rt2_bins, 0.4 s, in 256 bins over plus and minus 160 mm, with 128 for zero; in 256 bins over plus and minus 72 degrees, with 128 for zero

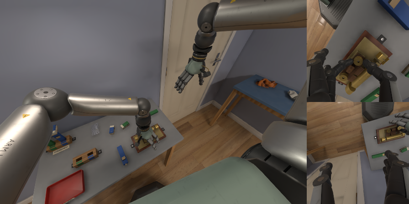R 502 -379 351, 0 0 -100, 0 100 0, 126, tips 0 -75 145, 23 74 147, 0 74 147, -23 74 147. L 417 -78 63, 0 1 -100, 72 70 0, 23, tips 0 21 144, 23 -78 144, 0 -19 146, -23 -78 144. Base. Camera 132 -30 693, 66 -24 -71, -34 -94 0

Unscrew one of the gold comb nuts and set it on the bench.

0 128 128 128 128 128 128 0 128 128 128 128 128 128 128 128 128 128 128 128 128 129 130 127 128 47 206 128 128 128 128 128 128 128 128 128 128 128 128 128 128 128
